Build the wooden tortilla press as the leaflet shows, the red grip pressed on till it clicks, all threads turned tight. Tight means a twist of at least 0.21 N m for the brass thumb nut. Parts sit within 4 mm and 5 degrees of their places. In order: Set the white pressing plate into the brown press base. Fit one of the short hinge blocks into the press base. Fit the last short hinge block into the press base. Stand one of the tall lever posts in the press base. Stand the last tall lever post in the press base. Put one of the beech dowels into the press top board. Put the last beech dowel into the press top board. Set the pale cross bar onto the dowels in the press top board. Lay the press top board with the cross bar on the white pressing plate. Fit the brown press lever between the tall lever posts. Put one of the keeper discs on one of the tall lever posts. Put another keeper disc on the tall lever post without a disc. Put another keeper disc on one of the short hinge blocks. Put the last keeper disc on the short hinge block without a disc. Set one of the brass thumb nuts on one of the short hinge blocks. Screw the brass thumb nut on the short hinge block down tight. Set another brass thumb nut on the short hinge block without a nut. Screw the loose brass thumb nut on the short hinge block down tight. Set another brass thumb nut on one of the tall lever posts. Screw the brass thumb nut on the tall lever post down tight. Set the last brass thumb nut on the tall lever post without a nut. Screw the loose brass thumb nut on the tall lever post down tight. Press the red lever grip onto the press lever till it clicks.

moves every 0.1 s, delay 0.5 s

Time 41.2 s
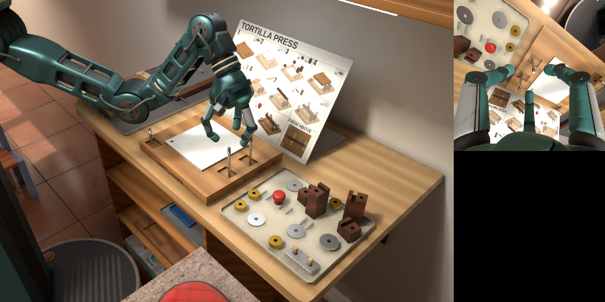C537 R500636451500600500432500573059t500462653i533519653m468519653e442625470

R502500516500497500500 B500500483
R502500516500497500500 B500500483
R503500518500497500500 B500500482
R503500519500497500500 B500500481
R503500519500496500500 B500500481
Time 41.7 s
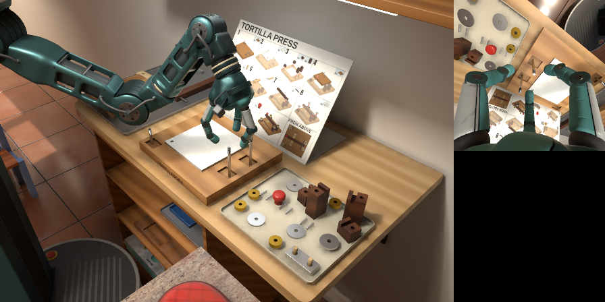C537 R500636450500600500432500573059t500462653i533519653m468519653e442625469

R503500519500496500500 B500500481
R503499520500496500500 B500500480
R503499521500496500500 B500500479
R503500521500496500500 B500500478
R504500522500496500500 B500500478
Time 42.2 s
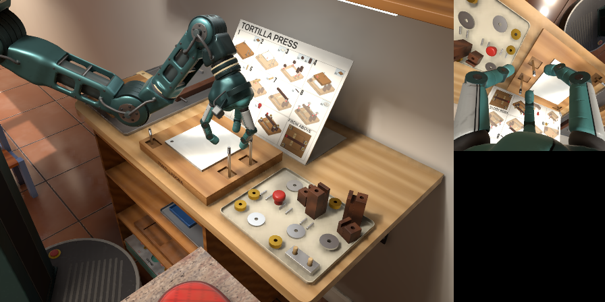C537 R500636449500600500433500574059t500462653i533519653m468519653e442625468

R504500523500496500500 B500500477
R504500524500496500500 B500500477
R503500524500496500500 B500500477
R503500524501495500500 B500500477
R504500525501495500500 B500500475
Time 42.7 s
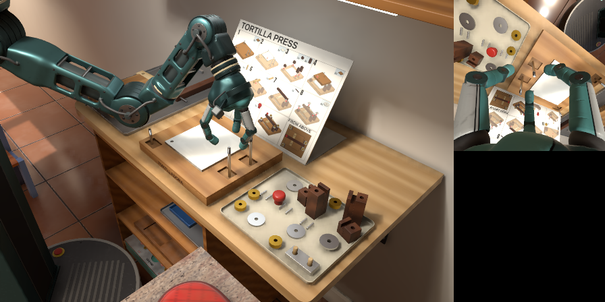C537 R500636448500600500433500574059t500462653i533519653m468519653e442625467

R504500524500496500500 B499500473
R504500523500496500500 B498500472
R503500523500496500500 B498500471
R503499524500495500500 B499500472
R504500527500495500500 B499500472
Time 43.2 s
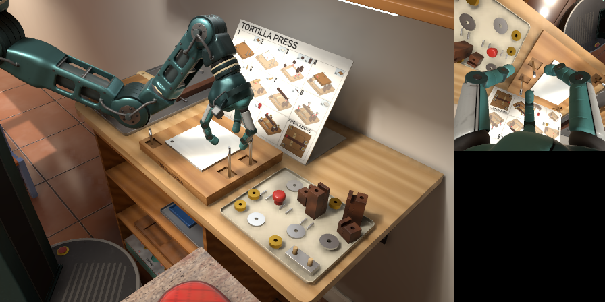C537 R500636448500600500433500574059t500462653i533519653m468519653e442626467

R505500529500495500500 B500500473
R505500530500494500500 B500500473
R505500530500494500500 B501500474
R505500529501494500500 B501500474
R505500529501495500500 B501500474
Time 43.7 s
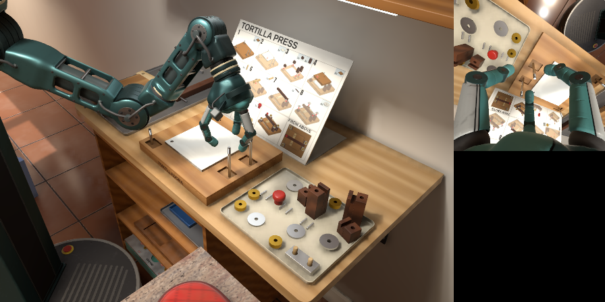C537 R499636446500600500434500575059t500462653i533519653m468519653e442626465

R505500529500495500500 B501500474
R504500529500495500500 B501500475
R504500529500494500500 B501500475
R505500528500494500500 B500500474
R505500528500495500500 B500500474
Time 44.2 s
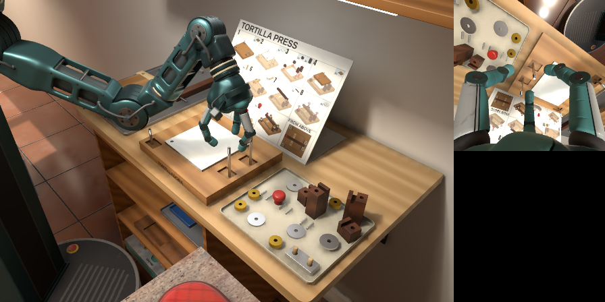C537 R499636446500600500433500575059t500462653i533519653m468519653e442626464

R504499528500495500500 B500500474
R504499528500495500500 B501500474
R505500528501495500500 B501500475
R505501529501495500500 B501500475
R505500529500494500500 B501500476
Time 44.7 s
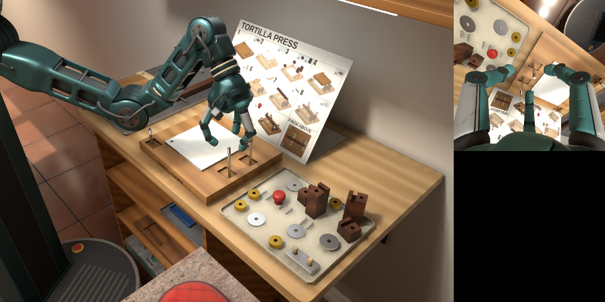C537 R500636447500600500433500574059t500462653i533519653m467519653e442625464

R504500528500494500500 B501500475
R504500527500495500500 B500500474
R504500525500495500500 B499500473
R504499525500495500500 B499499473
R503499526500495499500 B499499474
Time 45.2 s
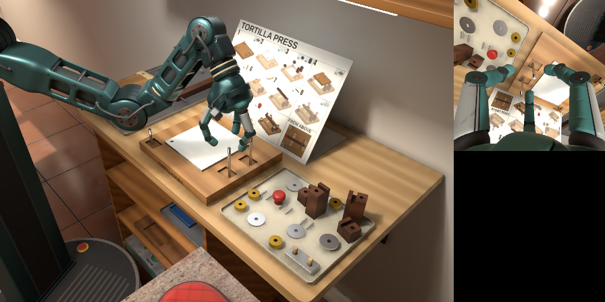C537 R499636447500600500434499575059t500462653i533519653m468519653e441625463

R504500527500495499500 B499499474
R504501526501495500500 B500499475
R505500527501495500500 B500499476
R505500527500495500500 B500499477
R504500526500495500500 B500499477
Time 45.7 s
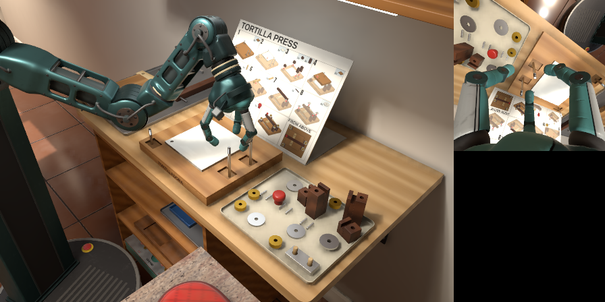C537 R500636447500600500433500575059t500462653i533519653m467519653e441624462

R503500526500495500500 B500499477
R504500524500496500500 B500499478
R504500524500496500500 B500499479
R504500524500496500500 B500499479
R504500523500495500500 B499499479
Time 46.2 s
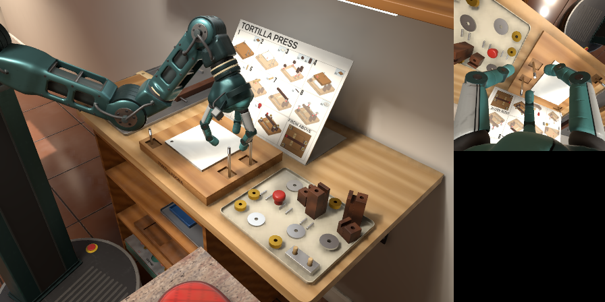C537 R500636447500600500433500574059t500462653i533519653m467519653e440624462

R503500522500496500500 B499499480
R503499522500496500500 B500499480
R503499521501496500500 B500499481
R504500520501496500500 B500499482
R503500521500496500500 B500499483
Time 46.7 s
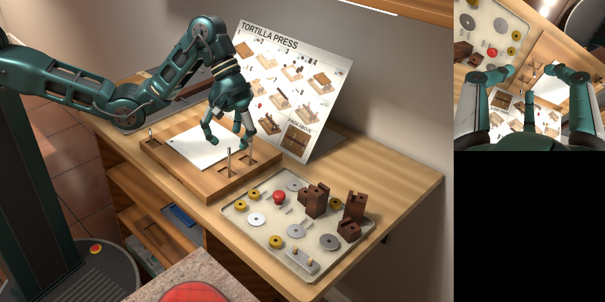C537 R500636448500600500433500574059t500462653i533519653m467519653e440624462

R503500521500496500500 B500499483
R503500519500496500500 B500499484
R503500518500497500500 B500499485
R502500517500497500500 B500499486
R502500516500497500500 B500499486
